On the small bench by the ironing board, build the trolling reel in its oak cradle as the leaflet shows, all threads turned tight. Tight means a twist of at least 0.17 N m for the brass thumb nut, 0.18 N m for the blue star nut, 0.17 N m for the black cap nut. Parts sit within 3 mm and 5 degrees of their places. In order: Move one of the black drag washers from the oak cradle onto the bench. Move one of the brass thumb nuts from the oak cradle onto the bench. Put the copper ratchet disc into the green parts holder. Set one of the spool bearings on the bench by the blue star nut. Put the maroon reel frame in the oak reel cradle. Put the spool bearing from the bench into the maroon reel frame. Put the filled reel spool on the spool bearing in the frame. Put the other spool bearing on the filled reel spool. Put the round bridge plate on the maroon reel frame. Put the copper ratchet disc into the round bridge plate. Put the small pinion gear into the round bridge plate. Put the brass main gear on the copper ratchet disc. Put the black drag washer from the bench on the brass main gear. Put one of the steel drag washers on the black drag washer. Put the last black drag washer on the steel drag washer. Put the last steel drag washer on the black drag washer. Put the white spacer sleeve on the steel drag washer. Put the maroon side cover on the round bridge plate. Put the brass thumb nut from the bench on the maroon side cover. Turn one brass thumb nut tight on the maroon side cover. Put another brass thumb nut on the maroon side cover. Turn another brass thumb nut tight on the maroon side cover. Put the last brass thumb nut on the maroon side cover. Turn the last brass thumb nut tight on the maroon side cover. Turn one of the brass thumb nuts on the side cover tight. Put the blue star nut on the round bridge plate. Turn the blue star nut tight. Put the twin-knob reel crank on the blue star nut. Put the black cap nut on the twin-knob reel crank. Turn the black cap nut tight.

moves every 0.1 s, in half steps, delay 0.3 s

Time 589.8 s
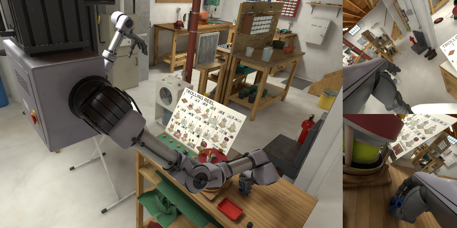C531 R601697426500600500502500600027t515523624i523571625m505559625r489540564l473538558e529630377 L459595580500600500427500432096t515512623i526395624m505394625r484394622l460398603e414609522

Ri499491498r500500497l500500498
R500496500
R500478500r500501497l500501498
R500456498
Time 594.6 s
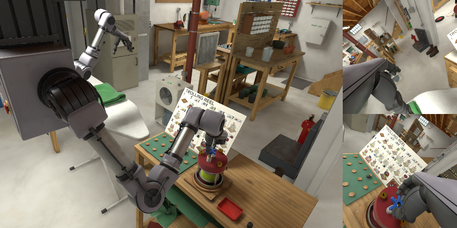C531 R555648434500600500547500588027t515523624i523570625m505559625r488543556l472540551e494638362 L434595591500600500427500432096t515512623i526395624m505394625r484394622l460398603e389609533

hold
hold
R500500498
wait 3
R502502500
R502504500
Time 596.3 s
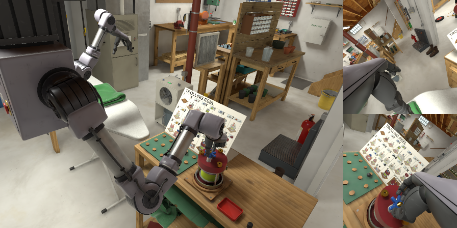C531 R555651434500600500547500588027t515523624i523570625m505559625r488543556l472540551e493639362 L434595591500600500427500432096t515512623i526395624m505394625r484394622l460398603e389609533

hold
Rt501518495i499491498
Rt501520495i499490498m500493497
Rt501522494i499489498m500491497
hold
R500502500500502502500
R502502500500520502500i499489497m500492496
R504502499500540500500
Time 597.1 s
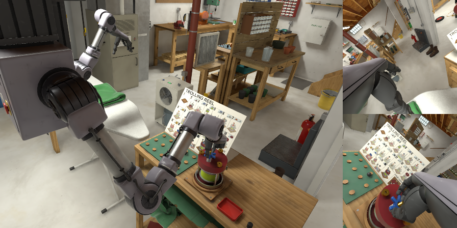C531 R555653434500600500547500588026t515523624i523570625m505559625r488543556l472540551e492639362 L434595591500600500427500432096t515512623i526395624m505394625r484394622l460398603e389609533

R504504499500562500500
R506502499500576500500
R506502499498572500500
R504502499498558500500t501517496i499492498m500494497
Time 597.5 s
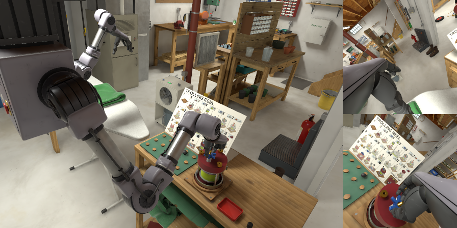C531 R556653434500600500562500578026t514523624i523570625m505559625r488543556l472540551e490641365 L434595591500600500427500432096t515512623i526395624m505394625r484394622l460398603e389609533

R502502500498534500500t501506499i500497499m500498499
Rt501500500i500501500m500501500
Rt500499500
Ri500501500m500501500
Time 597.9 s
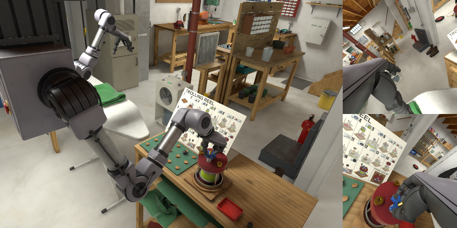C531 R556653434499600501591500542026t514523624i523570625m505559625r488543556l472540551e481647380 L434595591500600500427500432096t515512623i526395624m505394625r484394622l460398603e389610533

Rt500499500i500501500m500501500
Rt500497500i500503500m500504500
Rt500493500i501507500m500510500r500499503l500499502
Rt501490500i501509501m500517500r500498506l501498505
Rt501486499i501511500m500523499r500498508l501497506
Rt501490500i501510500m500517500l500499505
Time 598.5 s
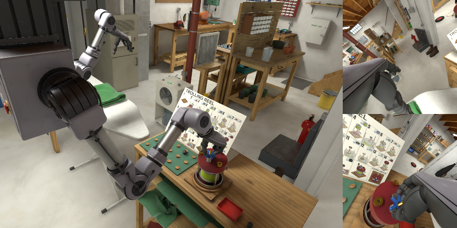C531 R557653434499600500592501540031t514521624i523573625m505561625r488543556l472540551e480648382 L434595591500600500427500432096t515512623i526395624m505394625r484394622l460398603e389609533

Rt500496500i501506500m500508500r500499504l500500504
Rt500502500i500502500r500500503
Ri500498500l500500502
Ri500497500
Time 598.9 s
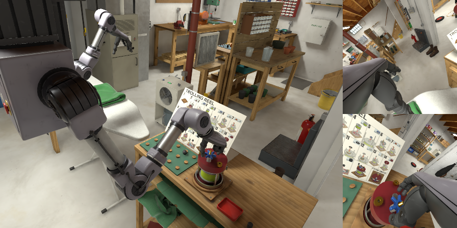C531 R557653434499600500592501540062t515508624i524585625m505584625r489540563l473537557e480648382 L434595591500600500427500432096t515512623i526395624m505394625r484394622l460398603e389609533

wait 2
R505500503
R507502507
R505500517500498500500
R502500526500496498500
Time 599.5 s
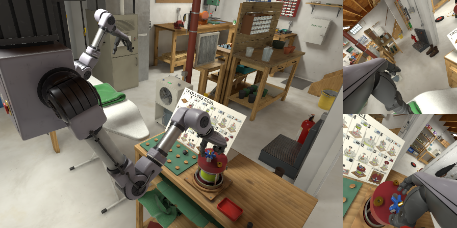C531 R557653434499600500592501540061t515509624i524585625m505585625r489540566l473538559e480648382 L434595591500600500427500432096t515512623i526395624m505394625r484394622l460398603e389609533

R510500537500492498500
R521500539502490500500
R536500532502490500500t501501501
R544500519500492500500
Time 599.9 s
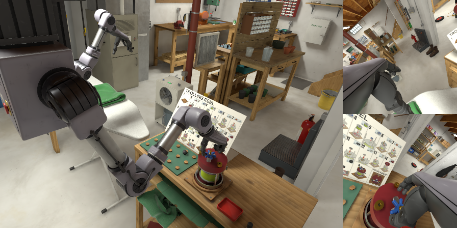C531 R558653437500600500591500542061t515509624i524585626m505585625r489540566l473538559e480647386 L434595591500600500427500432096t515512623i526395624m505394625r484394622l460398603e389609533

R545500500500492500500t500503501
R540500485500490500500
R531500468500490498500t499504500
R518500460500490498500
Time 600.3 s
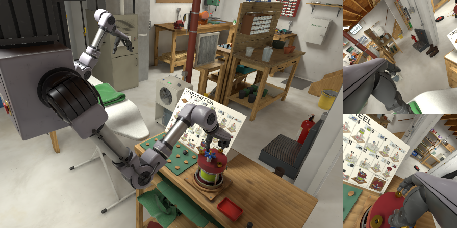C531 R564653443499600500588500548063t515507625i524585626m505585625r489540566l473538559e485644391 L434595591500600500427500432096t515512623i526395624m505394625r484394622l460398603e389609533

R500500455500490500500
R486500456502490500500
R470502467502490500500t499498499
R457502477500490500500t499497499
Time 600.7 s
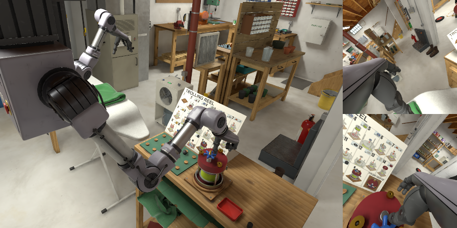C531 R570653438500600500584500554058t516511625i524585626m505585625r489540566l473538559e491642384 L434595591500600500427500432096t515512623i526395624m505394625r484394622l460398603e389609533

R452502494500490502500t499496499
R451502508500490502500t499496500
R458502527500490500500t500496500
R470500540500492500500
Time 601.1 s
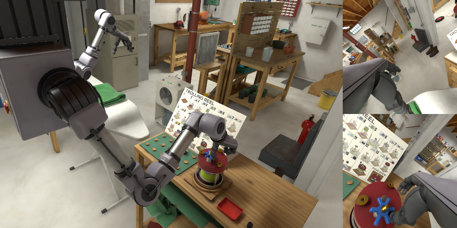C531 R565653431501600500580499559057t515513624i524585626m505585625r489540566l473538559e490642371 L434595591500600500427500432096t515512623i526395624m505394625r484394622l460398603e389609533

R486500547500492502500t502498500
R500500549500490502500
R516500544500490500500
R528500536500490500500t502502501
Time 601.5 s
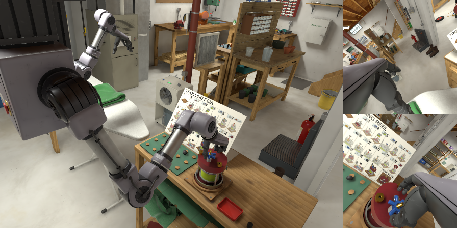C531 R557654435500600500576500565061t513508624i524585626m505585625r489540566l473538559e485645374 L434595591500600500427500432096t515512623i526395624m505394625r484394622l460398603e389609533

R540500522500490500500
R545498504500492498500t501504501
R542498487500492498500t500505500
R534500474500490500500
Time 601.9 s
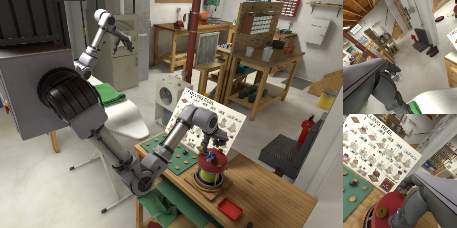C531 R559654444499600500571500570064t515505624i524585626m505585625r489540566l473538559e486645385 L434595591500600500427500432096t515512623i526395624m505394625r484394622l460398603e389609533

R520500462502490500500t499503500
R506500454502490500500t498501500
R488502455500490500500
R473502462500490500500
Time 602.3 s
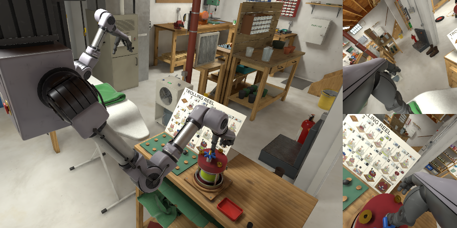C531 R567654443499600500566500575060t517510625i524585626m505585625r489540566l473538559e493640383 L434595591500600500427500432096t515512623i526395624m505394625r484394622l460398603e389609533

R459502475500490500500t498497499
R451502486500490500500
R450502506500492500500t500496500
R455502520500492502500t501496500
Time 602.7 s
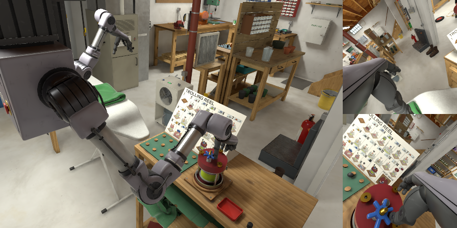C531 R566653435500600500561500579057t515513625i524585626m505585625r489540566l473538559e494639369 L434595591500600500427500432096t515512623i526395624m505394625r484394622l460398603e389609533

R468500536500490502500
R479500544500490500500t502498500
R496500549500490500500
R510500547500490500500t502501500
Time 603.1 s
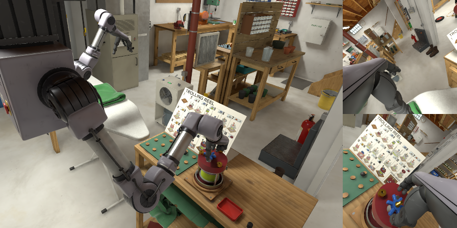C531 R556654435500600500556500583060t513509624i524585626m505585625r489540566l473538559e490641365 L434595591500600500427500432096t515512623i526395624m505394625r484394622l460398603e389609533

R529498538500490500500t502503501
R537500524500492500500
R544500507500492500500t501505501
R541500493500490500500
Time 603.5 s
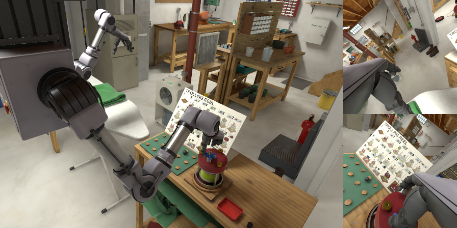C531 R555654444500600500549500587064t515505624i524585626m505585625r489540566l473538559e488643378 L434595591500600500427500432096t515512623i526395624m505394625r484394622l460398603e389609533

R536498476500490498500t499504500
R526500463500490498500
R509502456500490500500t497500499
R494502454500490500500
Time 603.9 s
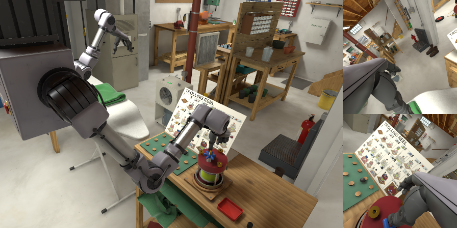C531 R563654446499600500543500590061t517509625i524585626m505585625r489540566l473538559e495639382 L434595591500600500427500432096t515512623i526395624m505394625r484394622l460398603e389609533

R475502460500492500500t498497499
R462502468502492500500
R453500484502490502500t499496500
R451500498500490502500t500496500
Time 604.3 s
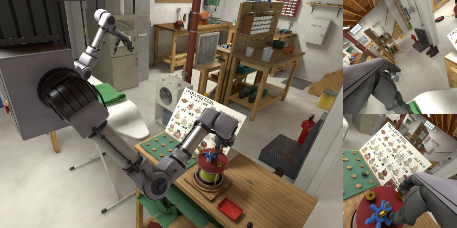C531 R566654438500600500537500593056t515513624i524585626m505585625r489540566l473538559e498636372 L434595591500600500427500432096t515512623i526395624m505394625r484394622l460398603e389609533

R456500516500490500500
R461502531500490500500t502497500
R475502541500490502500
R490500548500490502500
